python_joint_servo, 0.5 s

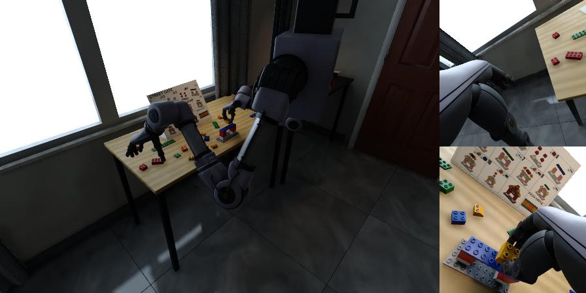R joints -6 9 114 -5 -73 23, 442 -343 119, 0 0 -100, 95 -32 0, 25, tips 14 26 124, 22 67 126, 5 66 125, -12 42 56, -28 39 51. L joints 8 26 131 23 -99 17, 460 340 288, 0 0 -100, -100 0 0, 96, tips 15 12 123, 26 -105 124, 5 -106 125, -16 -106 122, -40 -102 103. Torso joints 533. Base. Camera -90 862 789, 37 -75 -55, -90 -44 -1
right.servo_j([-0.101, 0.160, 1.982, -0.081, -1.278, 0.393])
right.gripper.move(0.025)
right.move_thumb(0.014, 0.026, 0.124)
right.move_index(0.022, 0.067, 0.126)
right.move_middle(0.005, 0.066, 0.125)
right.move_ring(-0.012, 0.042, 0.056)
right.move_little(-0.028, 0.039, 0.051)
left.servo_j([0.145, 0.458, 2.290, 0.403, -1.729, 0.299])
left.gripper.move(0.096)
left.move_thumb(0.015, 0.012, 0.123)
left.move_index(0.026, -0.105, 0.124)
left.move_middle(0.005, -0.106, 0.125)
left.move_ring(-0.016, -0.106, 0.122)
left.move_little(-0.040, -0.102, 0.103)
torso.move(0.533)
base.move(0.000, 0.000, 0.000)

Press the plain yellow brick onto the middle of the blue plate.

right.servo_j([-0.099, 0.143, 1.963, -0.076, -1.252, 0.357])
right.gripper.move(0.010)
right.move_thumb(0.021, 0.070, 0.103)
right.move_index(0.020, 0.042, 0.116)
right.move_middle(0.005, 0.042, 0.113)
right.move_ring(-0.012, 0.043, 0.056)
right.move_little(-0.028, 0.040, 0.051)
left.servo_j([0.144, 0.460, 2.290, 0.405, -1.727, 0.301])
